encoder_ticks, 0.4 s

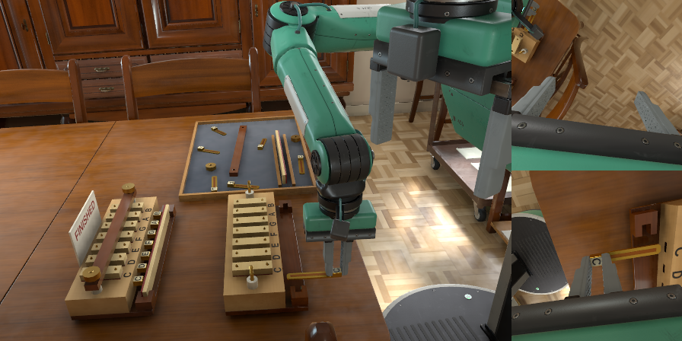R joints 96 -4 -109 90 -84 71 11, 477 152 48, 1 0 -100, 99 -14 1, 15. L joints 125 66 -93 104 112 -114 61, 484 400 388, 0 0 -100, -33 94 0, 110. Torso joints 541. Base. Camera 685 733 576, -12 -87 -48, -98 17 -6
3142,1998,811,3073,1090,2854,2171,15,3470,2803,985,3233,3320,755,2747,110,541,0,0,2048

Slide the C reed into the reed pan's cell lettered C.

3133,2006,811,3018,1097,2862,2108,0,3470,2803,985,3233,3320,755,2747,110,541,0,0,2048
